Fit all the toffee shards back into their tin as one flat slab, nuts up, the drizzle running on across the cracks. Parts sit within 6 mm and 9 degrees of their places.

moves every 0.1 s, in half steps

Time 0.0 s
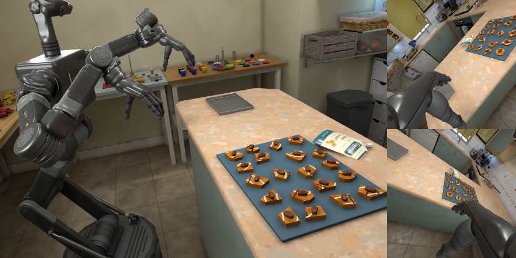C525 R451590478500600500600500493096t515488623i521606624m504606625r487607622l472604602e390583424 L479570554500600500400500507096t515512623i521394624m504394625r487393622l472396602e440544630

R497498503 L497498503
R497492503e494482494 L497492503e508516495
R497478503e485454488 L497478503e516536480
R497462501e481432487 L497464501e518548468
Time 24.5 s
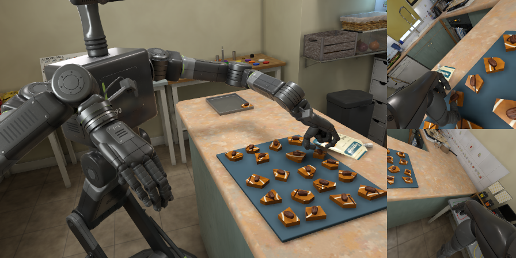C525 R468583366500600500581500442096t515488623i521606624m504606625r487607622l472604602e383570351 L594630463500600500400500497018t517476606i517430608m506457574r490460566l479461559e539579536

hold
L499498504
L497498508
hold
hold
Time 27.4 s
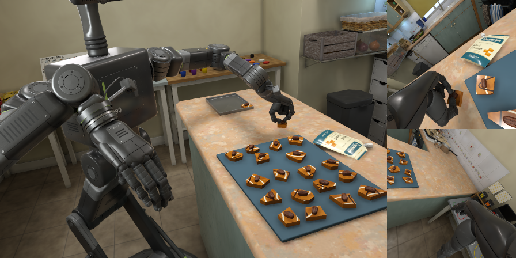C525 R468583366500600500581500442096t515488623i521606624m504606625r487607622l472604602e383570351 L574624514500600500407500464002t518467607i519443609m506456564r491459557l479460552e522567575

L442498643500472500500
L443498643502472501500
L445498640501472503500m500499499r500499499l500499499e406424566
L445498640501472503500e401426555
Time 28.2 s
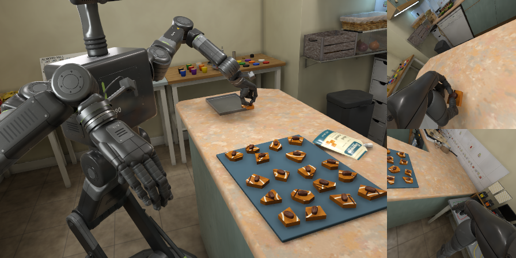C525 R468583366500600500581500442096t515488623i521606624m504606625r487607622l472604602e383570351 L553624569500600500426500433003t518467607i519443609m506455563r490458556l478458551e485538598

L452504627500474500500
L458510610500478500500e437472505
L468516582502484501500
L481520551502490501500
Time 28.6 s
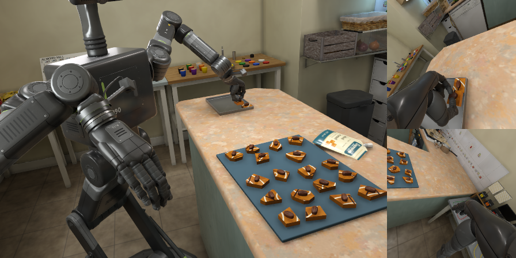C525 R468583366500600500581500442096t515488623i521606624m504606625r487607622l472604602e383570351 L545626589500600500435500424003t518467607i519443609m506455563r490458556l478458551e472531599

L492516523
L498510506
hold
hold
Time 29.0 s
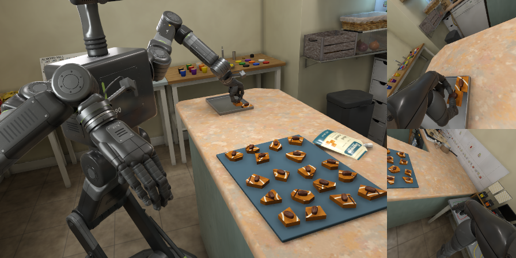C525 R468583366500600500581500442096t515488623i521606624m504606625r487607622l472604602e383570351 L544628591500600500436500423003t518467607i519443609m506455563r490458556l478458551e472532599

hold
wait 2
L502498494
L503498492
hold
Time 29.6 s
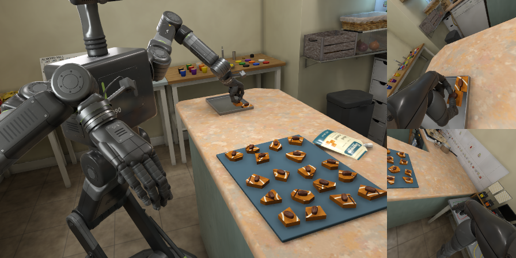C525 R468583366500600500581500442096t515488623i521606624m504606625r487607622l472604602e383570351 L544628590500600500436500423003t518467607i519443609m506455563r490458556l478458551e472532599

hold
hold
L503506497500496500500
L505514498500494500500
L503520497
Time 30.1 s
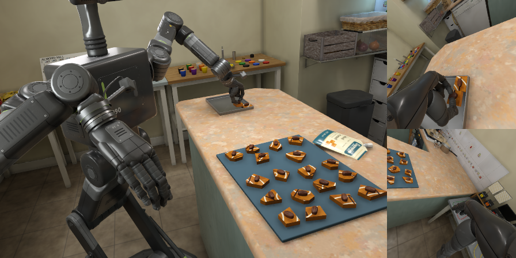C525 R468583366500600500581500442096t515488623i521606624m504606625r487607622l472604602e383570351 L544630590500600500438500422003t518467607i519443609m506455563r490458556l478458551e474533599

L503520497
L503518497
L506514496
L504508495
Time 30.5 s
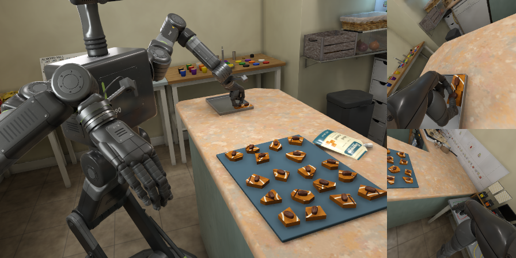C525 R468583366500600500581500442096t515488623i521606624m504606625r487607622l472604602e383570351 L545634590500600500439500421003t518467607i519443609m506455563r490458556l478458551e477535599

L502504494
L501500498
L501500498
hold
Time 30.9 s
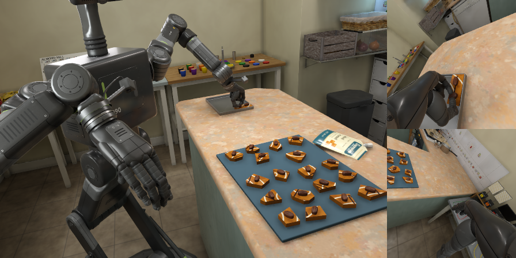C525 R468583366500600500581500442096t515488623i521606624m504606625r487607622l472604602e383570351 L545634589500600500439500421003t518467607i519443609m506455563r490458556l478458551e477535599

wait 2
L501500498t501494497i501507497r500499500
Lt500498499i500502499
Lt500501500i500499500r500501500
Lt500502500r500501500
L501496498t500503500i500498500
L501492498t500503501i500497500
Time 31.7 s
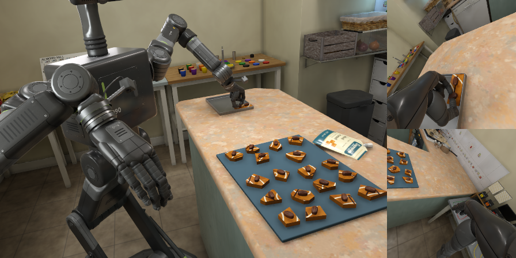C525 R468583366500600500581500442096t515488623i521606624m504606625r487607622l472604602e383570351 L545634589500600500439500421006t518469607i519441609m506455563r490458556l478458550e477535599

L501480498t500505500i499493500m500501502r500500501l500501501
L503470492t499509500i498489499m500501505r500502503l500501503
L508460471500506500500t499506500m500500506r500501506l501502506
L515458442500514500500t499502499m500500506r500501504
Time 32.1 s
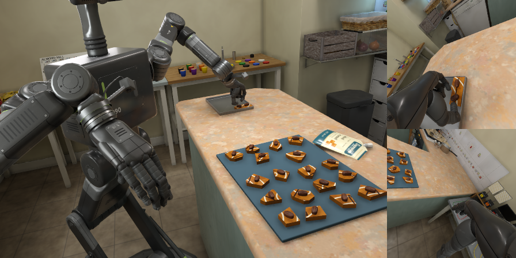C525 R468583366500600500581500442096t515488623i521606624m504606625r487607622l472604602e383570351 L546629587500600500437500422019t517477607i517430608m506455568r490460561l479460555e475533599

L525466403500524500500t500499499m500500506
L531480373500530500500m500501505r500500502l500500502
L533492357500534500500
L533496352500536500500r500500502l500500502
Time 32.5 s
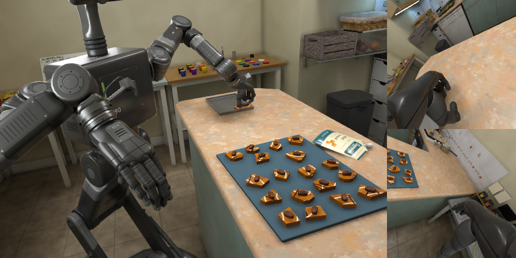C525 R468583366500600500581500442096t515488623i521606624m504606625r487607622l472604602e383570351 L552625563500600500423500437018t517476606i517430608m506456574r490460563l479461558e483537598

L528498353500536500500r500500502
L524498351500536500500r500500502l500500502
L519500349500536500500r500500502
L514500350500538500500
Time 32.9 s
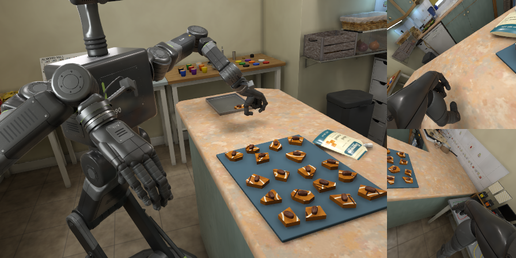C525 R468583366500600500581500442096t515488623i521606624m504606625r487607622l472604602e383570351 L556625535500600500410500457018t517476606i517430608m506456574r490460565l478461560e501549593

L507500352500538500500
L502498349500538500500
L494498353500536500500
L488498351498536499500e578566414
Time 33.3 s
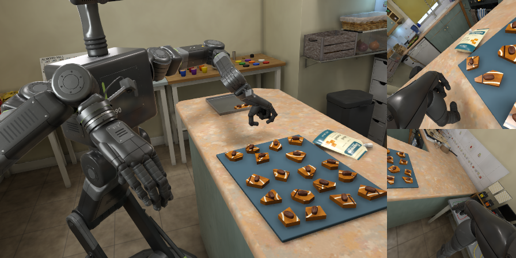C525 R468583366500600500581500442096t515488623i521606624m504606625r487607622l472604602e383570351 L556625507500600501402500480018t517476606i517430608m506456574r490460566l478461560e518563581

L481500353498536499500
L475498353500538500500
L469500357500536500500
L464498355500538500500
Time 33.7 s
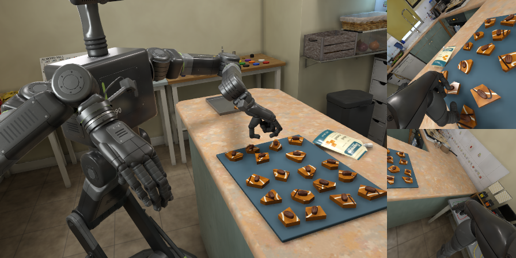C525 R468583366500600500581500442096t515488623i521606624m504606625r487607622l472604602e383570351 L552625478500600500400500505018t517476606i517430608m506456574r490460566l478461560e531575561

L458498357498536499500e541536381
L453498359500536500500e534526376
L451500359498536499500e526522377
L449504364499536502500e515524382
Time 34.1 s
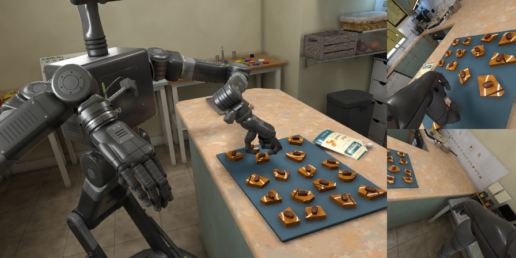C525 R468583365500600500581500442096t515488623i521606624m504606625r487607622l472604602e383570351 L543625451500600501404500528018t517476606i517430608m506456574r490460566l478461560e538581538

L454510381497530501500e505520398
L462516405498524499500
L475520440498516499500
L486522469498510499500
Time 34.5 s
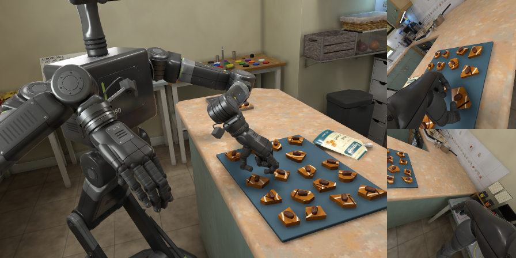C525 R468583365500600500581500442096t515488623i521606624m504606625r487607622l472604602e383570351 L537629434500600501409500542018t517476606i517430608m506456574r490460566l478461560e538584521

L495514492
hold
hold
hold
hold
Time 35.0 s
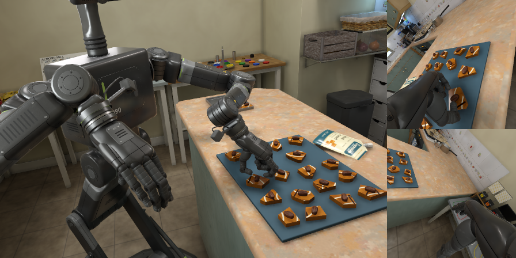C525 R468583365500600500581500442096t515488623i521606624m504606625r487607622l472604602e383570351 L536630433500600500410500543018t517476606i517430608m506456574r490460566l478461560e538586520

hold
hold
L500498506
L499498508
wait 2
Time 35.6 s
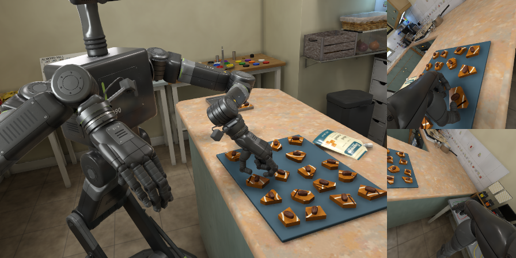C525 R468583365500600500581500442096t515488623i521606624m504606625r487607622l472604602e383570351 L536630434500600500410500543018t517476606i517430608m506456574r490460566l478461560e538586521

hold
L500510500t500497500i500503500
L498520499t501495500i501505500
L498520499502500501500i501505500
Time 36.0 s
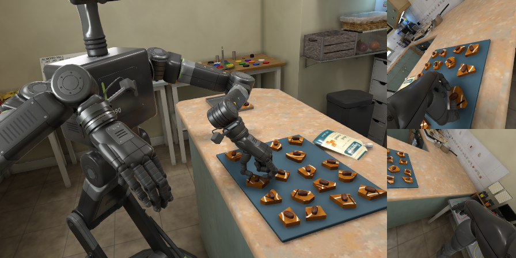C525 R468583365500600500581500442096t515488623i521606624m504606625r487607622l472604602e383570351 L536633433500600500410500543013t517473606i517433608m506456574r490460566l478461560e537587521

L499510502i500505500
Li500505500
Lt500499500i501505500
Lt500498500i501505500
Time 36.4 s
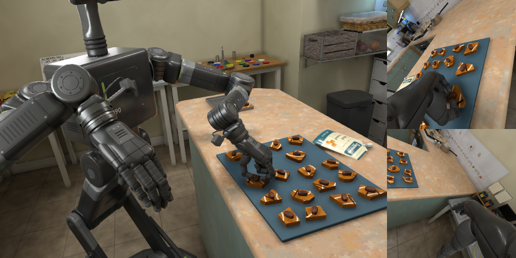C525 R468583365500600500581500442096t515488623i521606624m504606625r487607622l472604602e383570351 L536634434500600501410500543008t518471606i518439608m506456574r490460566l478461560e537587520

Lt500496500i501505500
Lt500496500i500505500
Lt500496500i500505500
Lt500499499i500502498l501500499
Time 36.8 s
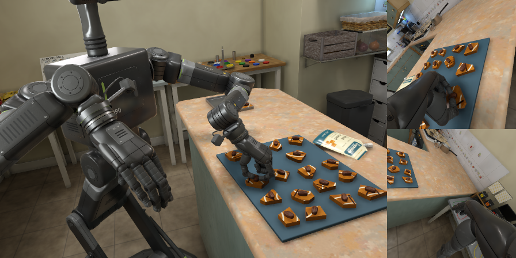C525 R468583365500600500581500442096t515488623i521606624m504606625r487607622l472604602e383570351 L536633433500600501410500543003t518468607i518443609m506456574r490460566l478461560e537587520

L499492502t500496497i501504496m500500497r500500497l501500497
L499480502t501493496i502507495
L505464517m500500497r500500497l501500497
L513454541500504500500t500493497i501509496m500500497r500500497l501500498
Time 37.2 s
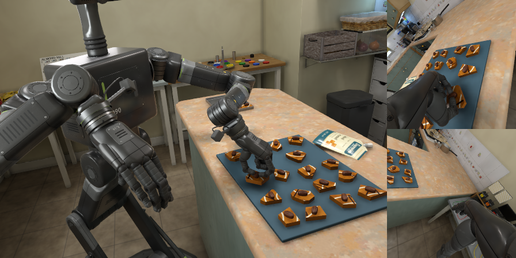C525 R468583365500600500581500442096t515488623i521606624m504606625r487607622l472604602e383570351 L537629435500600501410500543002t518467606i519442608m507456570r490460562l479461556e538586521

L525454577500508500500m500500497l500500498e510462589
L536466611500512500500m500500497r500500497l500500498e500456630
L542480635500512500500e483456658
L545492646500514500500m500500497r500500497l500499498e462452669
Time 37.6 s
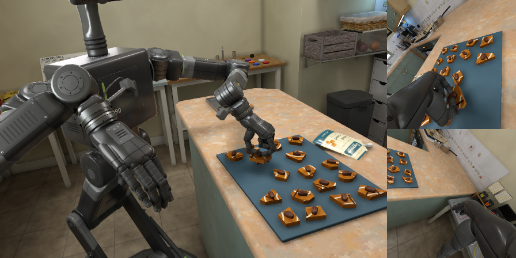C525 R468583365500600500581500442096t515488623i521606624m504606625r487607622l472604602e383570351 L544624456500600501413500550002t518467607i518443608m507456567r491460559l479461554e537578542

L541496645499514502500
L539498644499514502500m500500497r499499498l500499498
L538498646500514500500
L536498645500514500500
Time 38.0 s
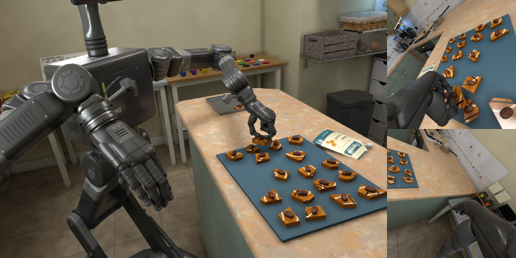C525 R468583366500600500581500442096t515488623i521606624m504606625r487607622l472604602e383570351 L551624484500600500419500558002t518467607i518443608m507456564r490459557l479459552e524567573

L530498645500514500500m500499499r500499499l500499499
L528498646500514500500
L523498647500514500500
L521498646500514500500r500498499e402430554
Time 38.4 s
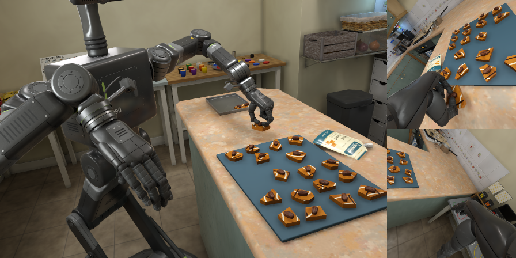C525 R468583366500600500581500442096t515488623i521606624m504606625r487607622l472604602e383570351 L556624511500600500424500565003t518467607i518443608m507455563r490458556l478458551e504552591

L517498634500514500500e413442541
L512498607500512500500
L507498581500510500500
L504498570500508500500
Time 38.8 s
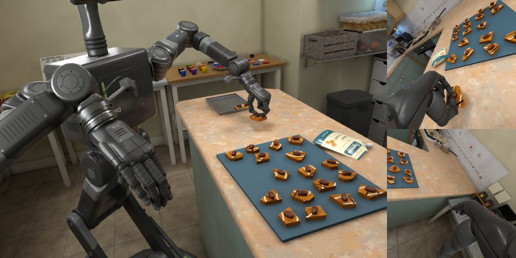C525 R468583366500600500581500442096t515488623i521606624m504606625r487607622l472604602e383570351 L558624532500600500429500571003t518467607i518443608m507455563r490457556l478458551e491543597

L503498586500508500500
L501498613502512501500
L497498637502514501500e432526524
L494498645500516500500
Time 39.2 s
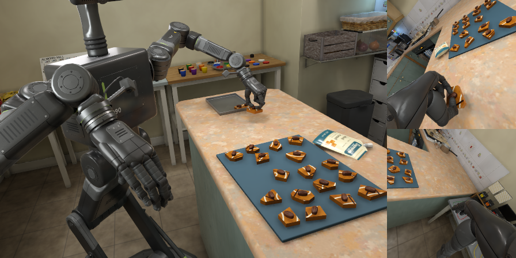C525 R468583366500600500581500442096t515488623i521606624m504606625r487607622l472604602e383570351 L558624555500600500434500575003t518467607i518443608m507455563r490457556l478458551e480543600

L490500645500516500500
L490498645500516500500
L488500643500516500500
L487500642500514500500
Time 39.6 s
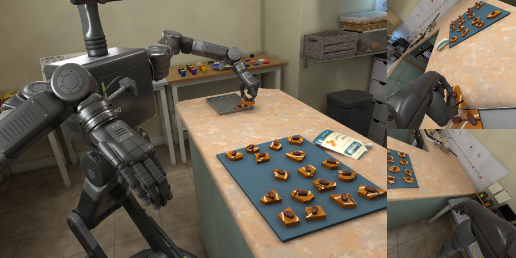C525 R468583366500600500581500442096t515488623i521606624m504606625r487607622l472604602e383570351 L555624583500600499442501582003t518467607i518443608m507455563r490457556l478458551e472551603

L486506631502514501500
L486512614502512501500
L491518582502510501500
L495520549
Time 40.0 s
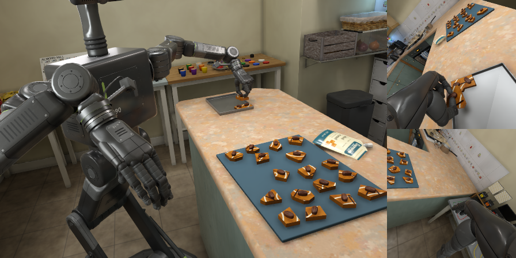C525 R468583366500600500581500442096t515488623i521606624m504606625r487607622l472604602e383570351 L553627603500600499448501586003t518467607i518443608m507455563r490457556l478458551e473556603

L499514521
L498506506
hold
hold
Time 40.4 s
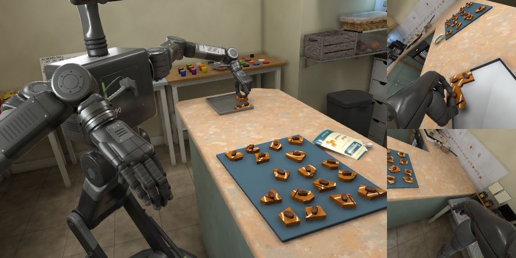C525 R468583366500600500581500442096t515488623i521606624m504606625r487607622l472604602e383570351 L552628605500600500448500586003t518467607i518443608m507455563r490457556l478458551e475558603

hold
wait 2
L502498494
L503498492
hold
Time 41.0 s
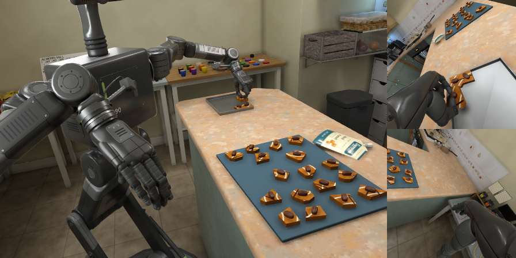C525 R468583366500600500581500442096t515488623i521606624m504606625r487607622l472604602e383570351 L553629605500600500448500586003t518467607i518443608m507455563r490457556l478458551e475558603

hold
hold
L502506494
L503514492
L502522494
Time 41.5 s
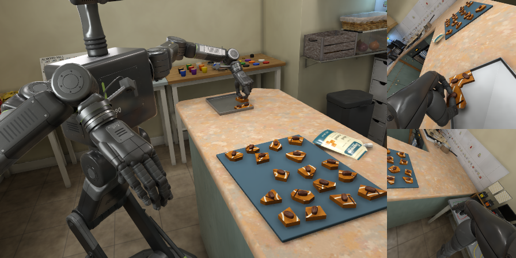C525 R468583366500600500581500442096t515488623i521606624m504606625r487607622l472604602e383570351 L553630604500600500448500586003t518467607i518443608m507455563r490457556l478458551e475558603

L501520496
L501516496501498498500
L504512495
L502508494
